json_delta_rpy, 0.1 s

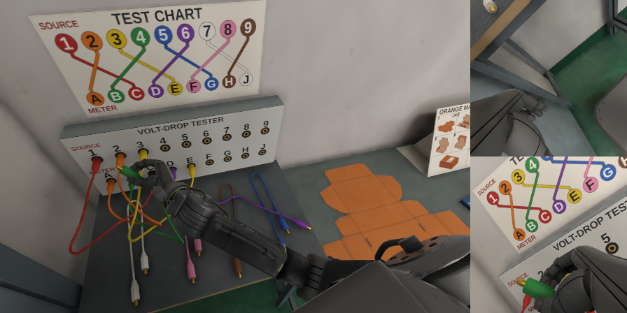R 528 39 1154, 52 83 -19, 85 -51 9, 14, tips 12 26 104, 19 53 105, 6 53 104, -9 36 47, -18 35 43. L 123 223 793, -34 6 -94, -94 4 34, 81, tips 13 10 103, 18 -89 104, 3 -90 105, -11 -90 102, -24 -88 86. Base. Head -26 47. Camera 123 -34 1574, 61 -30 -73, -43 -90 0

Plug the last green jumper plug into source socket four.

{"right": {"position": {"x": 13.8, "y": -15.2, "z": -1.6}, "rotation": {"roll": 5.3, "pitch": 3.4, "yaw": 0.0}, "grip": 0.01}}
